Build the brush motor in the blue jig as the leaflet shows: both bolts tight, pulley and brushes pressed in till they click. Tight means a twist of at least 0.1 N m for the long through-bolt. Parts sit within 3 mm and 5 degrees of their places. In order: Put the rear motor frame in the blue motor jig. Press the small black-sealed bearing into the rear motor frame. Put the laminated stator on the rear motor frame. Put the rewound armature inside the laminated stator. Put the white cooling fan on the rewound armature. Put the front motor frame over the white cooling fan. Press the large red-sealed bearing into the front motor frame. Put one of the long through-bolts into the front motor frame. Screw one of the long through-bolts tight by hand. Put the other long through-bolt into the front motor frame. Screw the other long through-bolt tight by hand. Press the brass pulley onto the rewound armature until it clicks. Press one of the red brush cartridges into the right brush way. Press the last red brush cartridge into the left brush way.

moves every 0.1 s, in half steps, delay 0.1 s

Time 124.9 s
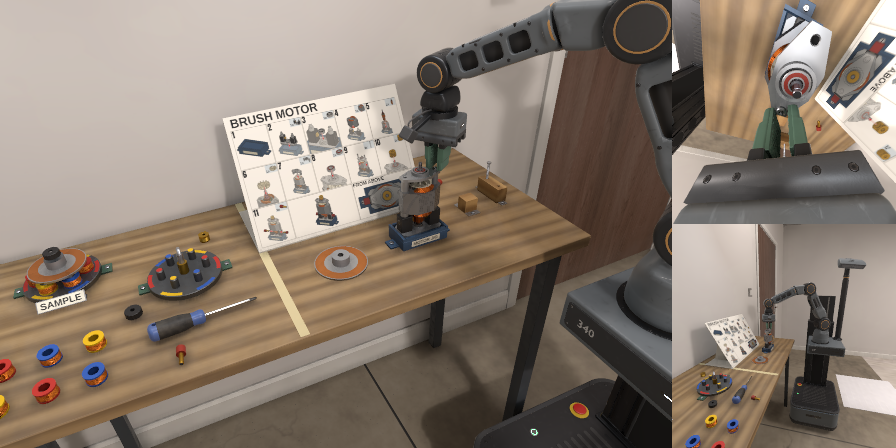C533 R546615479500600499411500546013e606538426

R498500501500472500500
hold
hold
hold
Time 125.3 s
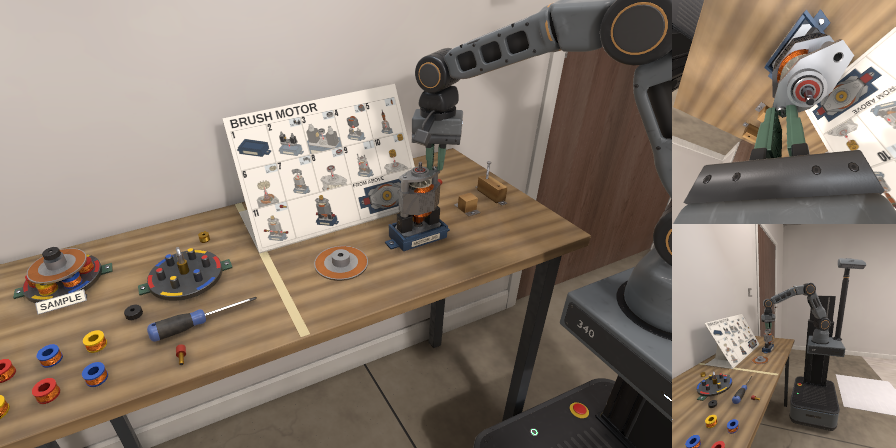C533 R545615479500600500403500526010e605538427

R498500501500508500500
R504500498502550499500
R508500494502596499500
R510500492502618499500
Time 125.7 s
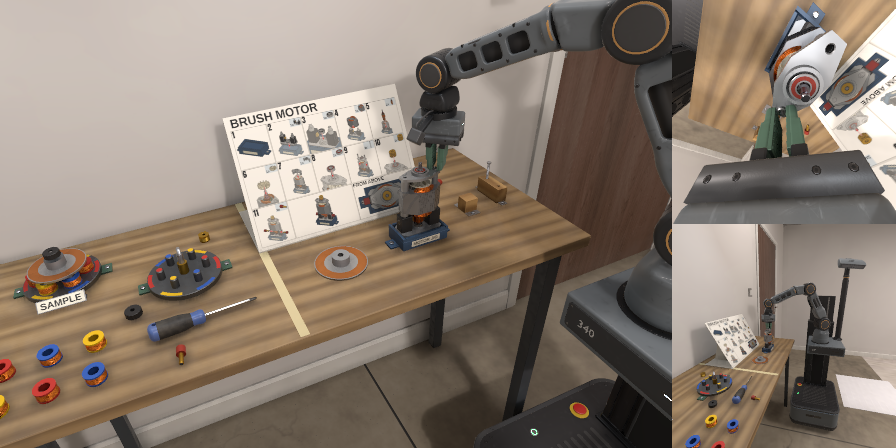C533 R546615479500600500412500548010e605538427

R507500491502622499500
R504500488502622499500
R501500487502622499500
R497500488502624499500
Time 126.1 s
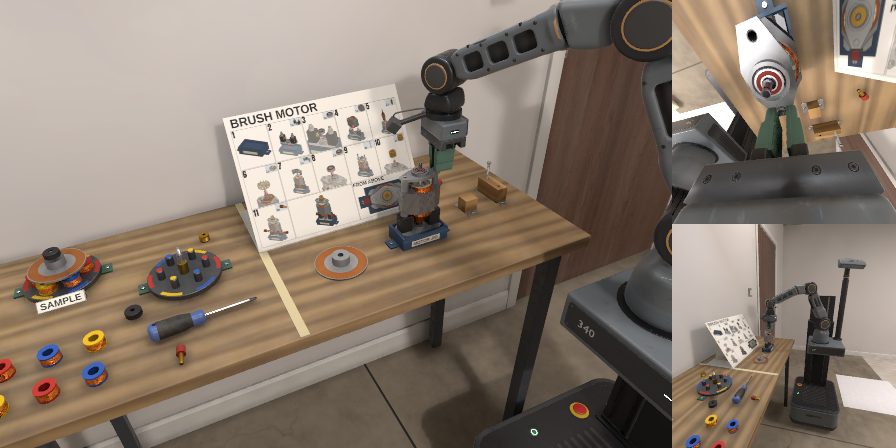C533 R548615477500600500482500598010e607537425

R495500489502614499510
R497500493500572500504
R497500499500520500500
R500498506500456500500
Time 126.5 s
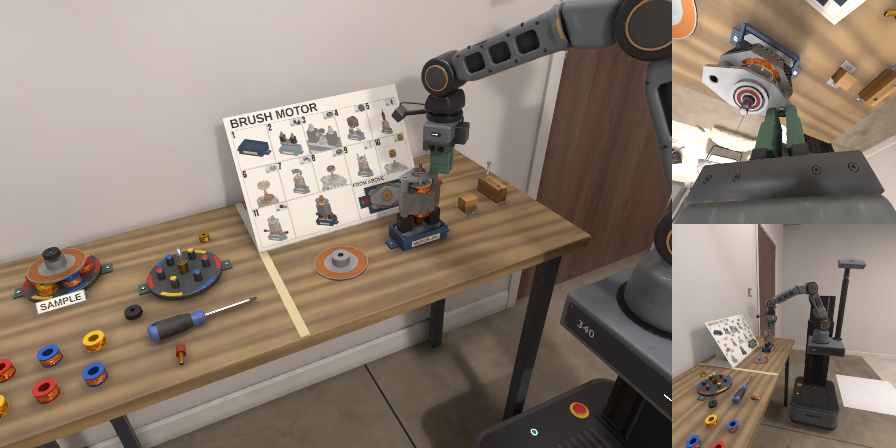C533 R547615474500600499545501589010e608536424

R501496513501406502500
R501498513498382501500
R499500513498378501500
R495502513498378501500
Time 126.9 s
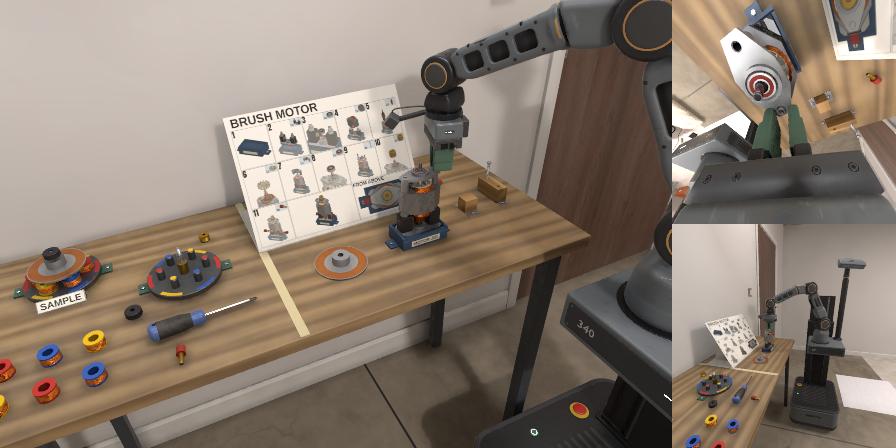C533 R547615477500600500480500598014e607536424

R492500512499378503500
R490502508498378501500
R490504506498386501486
R493502503498428501500
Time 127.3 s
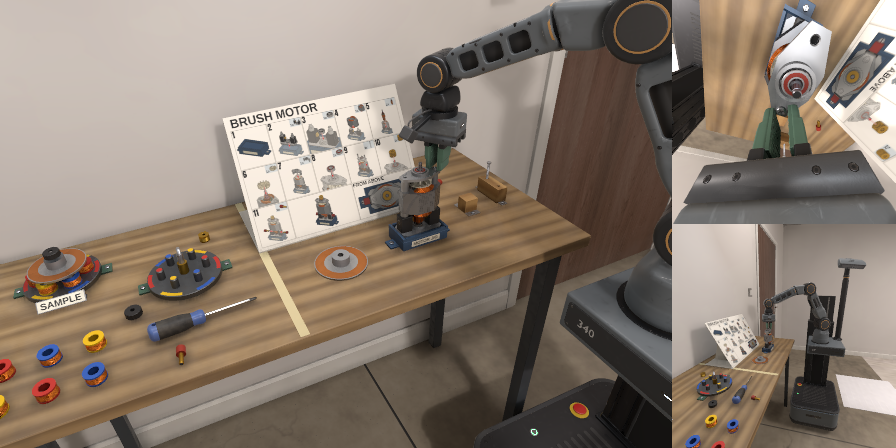C533 R546615479500600500411500546014e606538426

R498500501500472500500
R498500501
R498500501501508502500
R504500498501550502500
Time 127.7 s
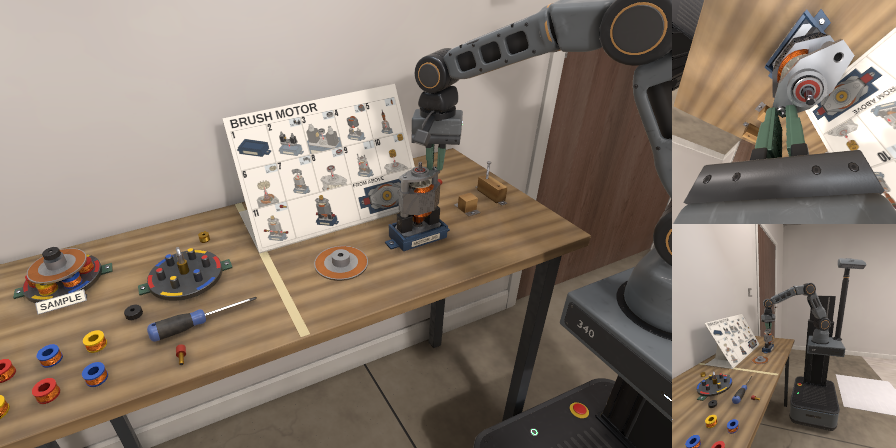C533 R545615479500600500403500526009e605538427

R508500494502596499500
R510500492502620499500
R507500491502624499500
R504500488502624499500
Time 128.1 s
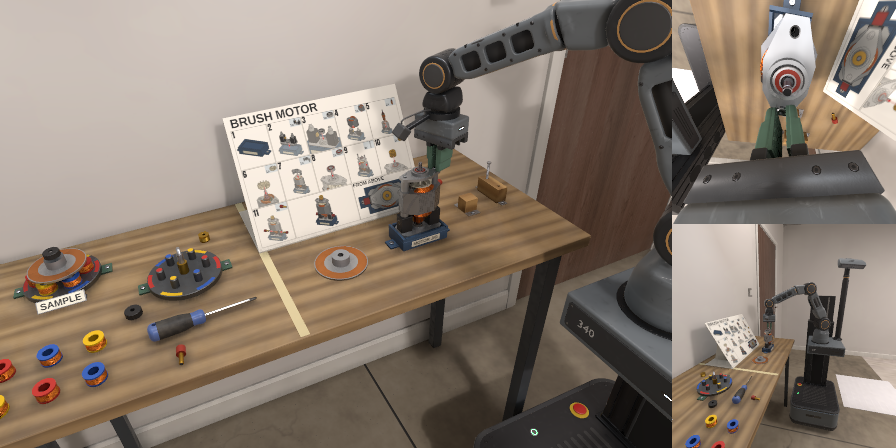C533 R547615478500600500441500581009e606537426

R501500487501624497500
R497500488502624499500
R495500489502614499500
R497500493502574499500
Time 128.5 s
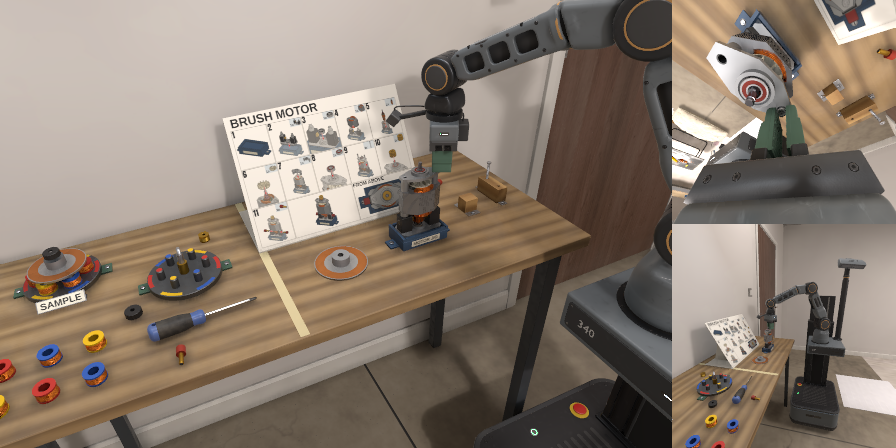C533 R548615475500600500525500597009e607536424

hold
R498500501500506500500
hold
R498500501500500500510
